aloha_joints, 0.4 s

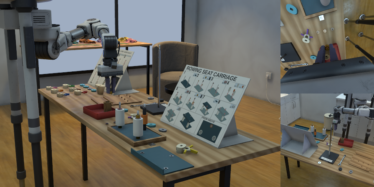R joints -34 102 89 142 82 81 -16, 478 -184 155, 0 0 -100, -100 2 0, 15. Torso joints 592. Base. Camera -299 -1731 539, 51 83 -23, 85 -52 0
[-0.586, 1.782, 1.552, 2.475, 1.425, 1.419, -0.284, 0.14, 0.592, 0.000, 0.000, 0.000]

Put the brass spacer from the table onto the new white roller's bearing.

[-0.291, 1.812, 1.526, 2.319, 1.360, 1.443, -0.426, 0.08, 0.592, 0.000, 0.000, 0.000]
